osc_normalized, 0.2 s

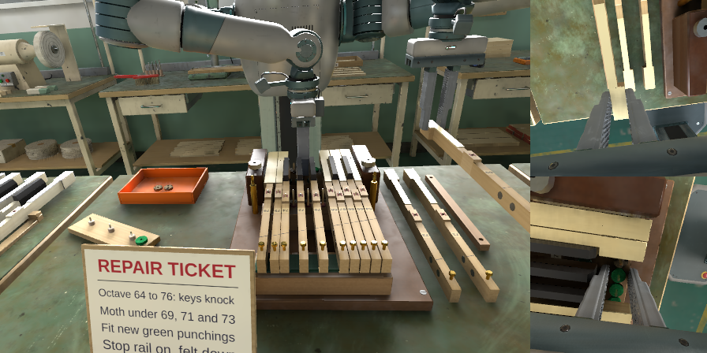R 470 27 33, 0 0 -100, -100 2 0, 28. L 482 297 130, 0 0 -100, -1 -100 0, 22. Camera 1178 0 372, -89 -8 -45, -6 100 -7

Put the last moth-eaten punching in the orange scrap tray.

[0.000, -0.050, 0.031, 0.000, 0.000, 0.000, 0.45, 0.000, 0.000, 0.000, 0.000, 0.000, 0.000, 1.00]
